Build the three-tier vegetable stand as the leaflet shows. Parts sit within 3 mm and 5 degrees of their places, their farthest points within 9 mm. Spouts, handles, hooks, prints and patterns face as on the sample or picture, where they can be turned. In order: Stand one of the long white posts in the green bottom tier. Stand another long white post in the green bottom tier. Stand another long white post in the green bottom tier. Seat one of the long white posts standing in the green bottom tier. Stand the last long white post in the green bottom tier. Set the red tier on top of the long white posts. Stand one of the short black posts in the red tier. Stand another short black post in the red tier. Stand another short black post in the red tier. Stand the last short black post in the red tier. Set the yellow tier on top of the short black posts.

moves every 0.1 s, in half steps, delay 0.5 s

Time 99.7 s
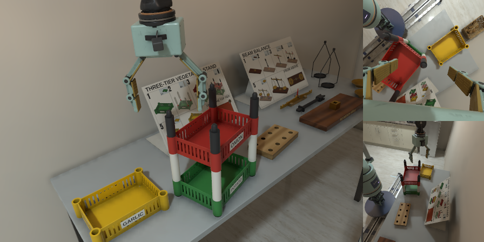C529 R482589432500600500401500515175e556427381

R499474498
R489476496500504500500
R468508490500514500500
R446548484500522500500
R435574480500526500500
R435584480498528501500
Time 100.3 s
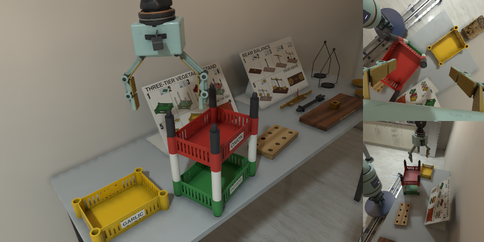C529 R481587432500600500401500515176e556427381

R432592480500530503500
R434592479500530503500
R436592478500530503500
R435592480501532504500
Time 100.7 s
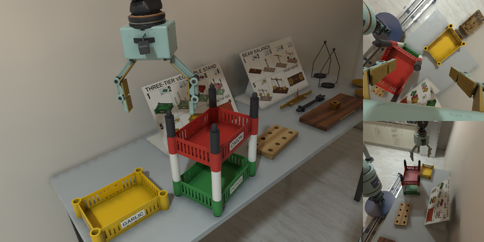C529 R474591430501600500403500526176e552429381

R435592480501532504500
R437592479501530504500
R435592480501530504500
R438592481501530504500
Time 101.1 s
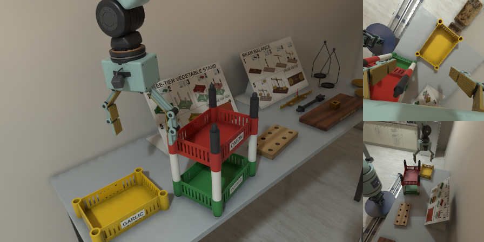C529 R460610426502600500411501546176e534439386

R444590481501528504500
R457580486501524504500
R477562493501518504500
R490540498501512504500
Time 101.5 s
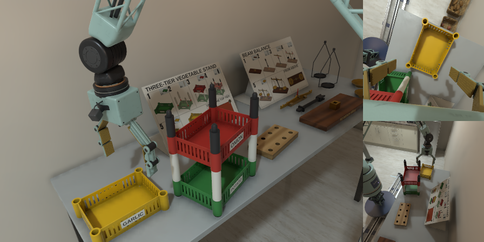C529 R447629422502600500424501565176e516452389

hold
R500504500
hold
hold
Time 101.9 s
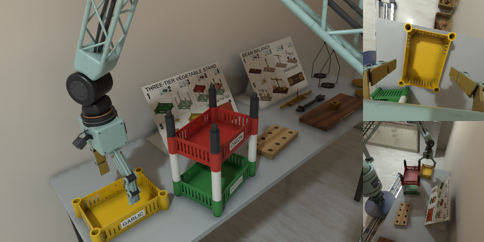C529 R437646418502600500438501579176e501466390

R500512500
R499526498
R499544498
R500548500
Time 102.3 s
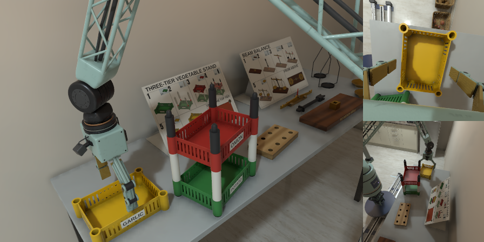C529 R436650418501600500441500581176e498469391

R500546500
R500540500
R502528499
R500518500
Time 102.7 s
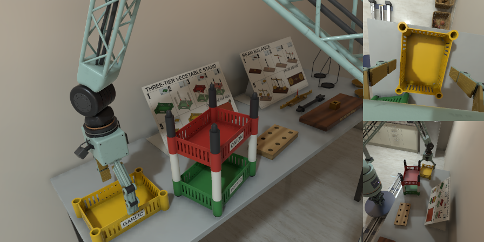C529 R436654418500600500441500581176e497470391

hold
hold
hold
hold
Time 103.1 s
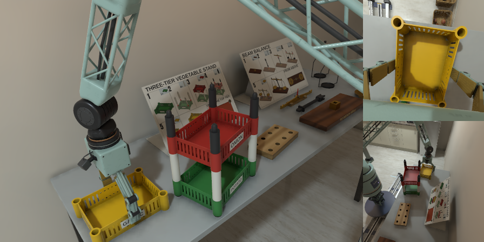C529 R436663418501600500441500581176e493476393

R500500500500500500460
R500500500500500500460
R500500500500500500460
R500500500500500500460
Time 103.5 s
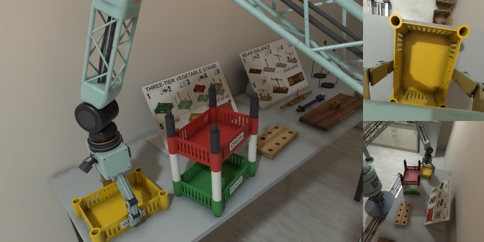C529 R436664418500600500441500581176e492478394

R500500500500500500460
R500500500500500500490
R500496500500500500490
R500474500500498500490
R500446500
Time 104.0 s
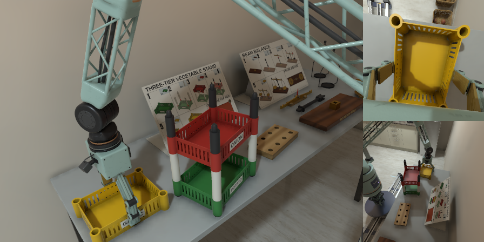C529 R436664418500600500441500581159e492478394

R500416500500496500500
R502400499
R503390500499496498500
R503388500499496498500
R501388502499494498500
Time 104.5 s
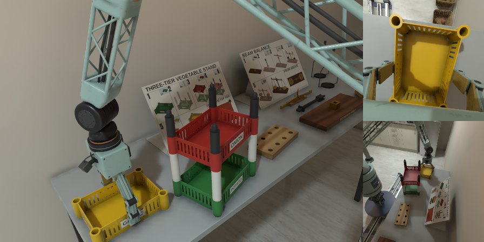C529 R436663418500600500440500580158e492477393

R503388500499494498500
R503388500
R504390499499496498500
R506388501499496498500
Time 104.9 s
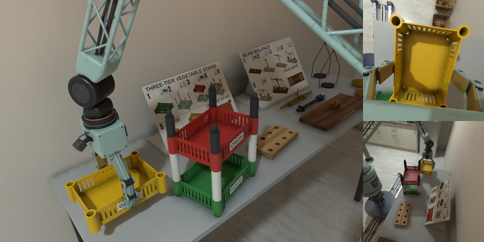C529 R437643418499600501438499579158e502464389

R508388501500494500500
R513390503
R518392503500496497500
R538402508500494497500
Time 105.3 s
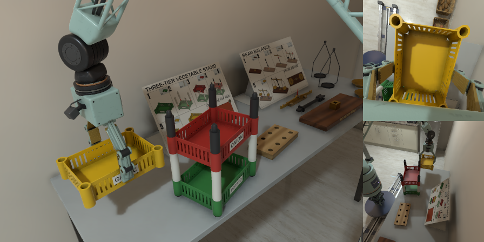C529 R437620418499600500435499576158e514452384

R558418515
R581438524499496498500
R595458531499496498500
R602476533499494498500
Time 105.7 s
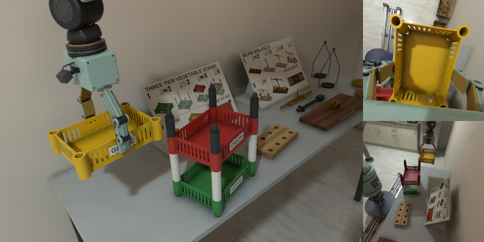C529 R439597418499600500433499574158e527441380

R606484533500496497500
R606492535501496494500
R606496535501496494500
R606500535501496494500
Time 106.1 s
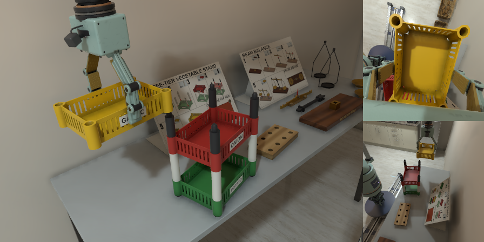C529 R450579421499600501430499572158e542432376

R607504537502496496500
R607506537502496496500
R606508535502496496500
R600512535502496496500
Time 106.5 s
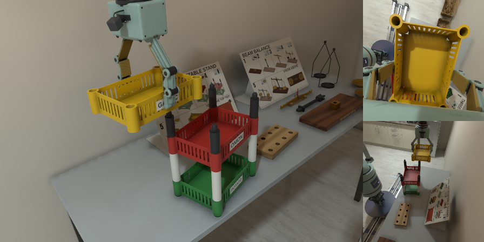C529 R472575428498600500428498569158e557426376

R589518531502496496500
R566524521501496494500
R541526513
R516518507
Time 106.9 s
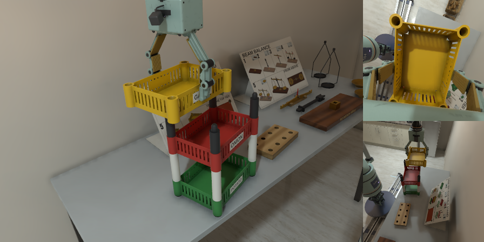C529 R494576435498600500425499566158e570422376

hold
R500500500
hold
hold
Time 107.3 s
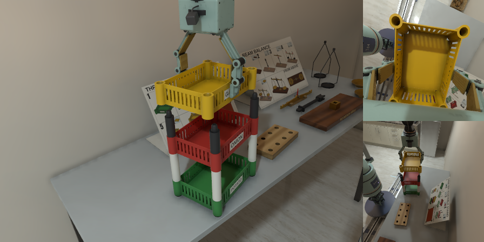C529 R512579441498600499423499564158e578420376

hold
R500504500
R500508500
R500514500
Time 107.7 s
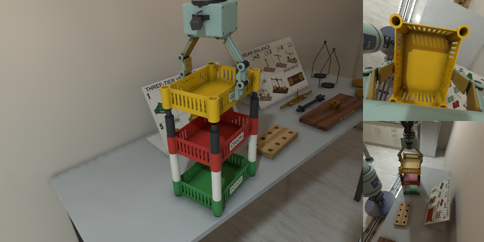C529 R514581442500600500423500564158e577420377

R500516500
R500518500
R500518500
R500516500
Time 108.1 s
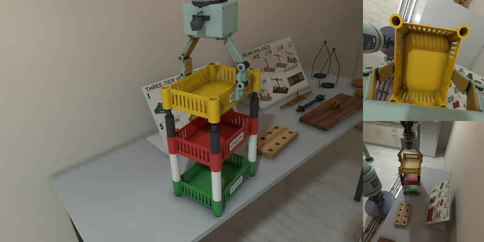C529 R514582442500600500423500564158e577420378

R502516499
R500518500
R500516500
R500512500
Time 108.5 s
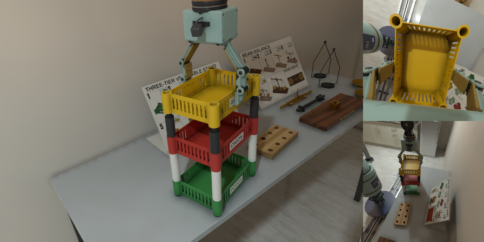C529 R514586442500600500423500564158e575421379

R500510500
R500504500
R500500500
hold
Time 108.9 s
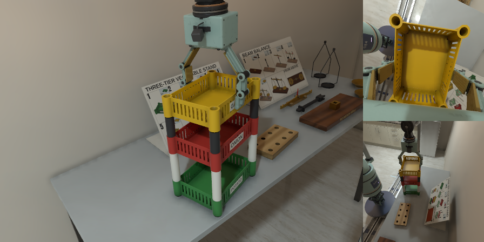C529 R514589442500600500423500564159e574422381

hold
R500500500500500500518
hold
hold
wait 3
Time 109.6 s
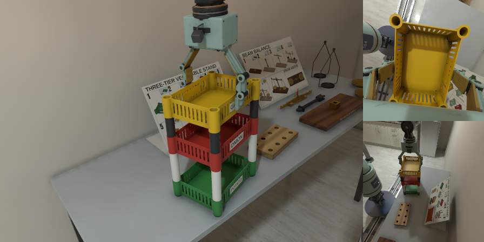C529 R514589442500600500423500564158e574422381

R500492500
R500476500
R500450500
R502428499
R500416500
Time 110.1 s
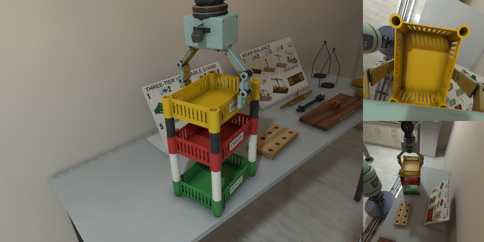C529 R514589442500600500423500564176e574422381

R500414500
R500426500
R500446500
R500470500
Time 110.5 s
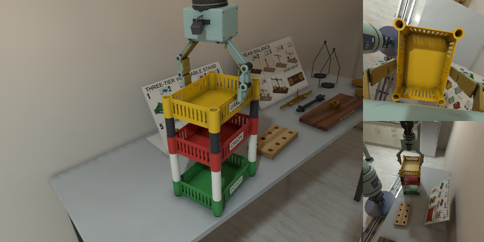C529 R514582442500600500423499564176e576421378

R498488501
hold
hold
hold
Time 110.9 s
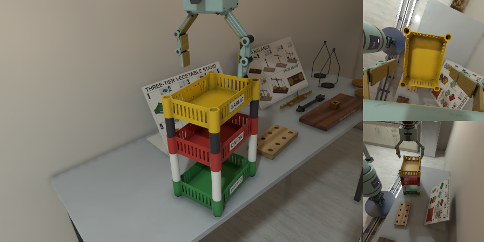C529 R514565442499600501423499564176e584417370

hold
hold
hold
hold
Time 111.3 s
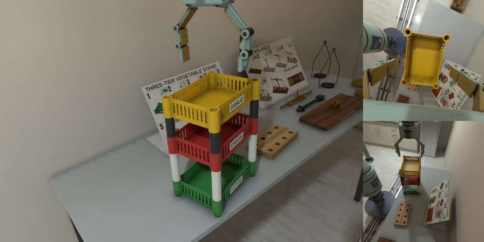C529 R514563442500600500423500564176e585417369

hold
hold
hold
hold
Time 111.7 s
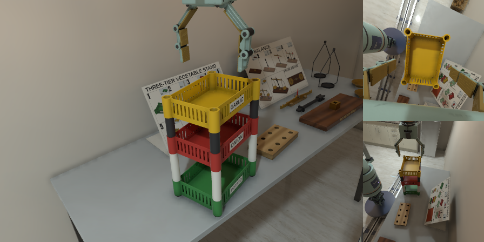C529 R514563442500600500423500564176e585417369

hold
hold
hold
hold
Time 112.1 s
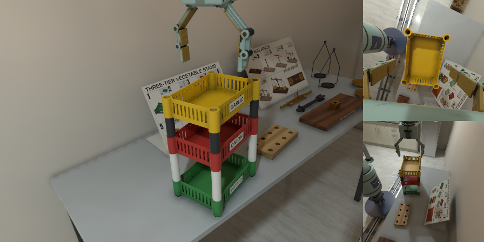C529 R514563442500600500423500564176e585417369

done
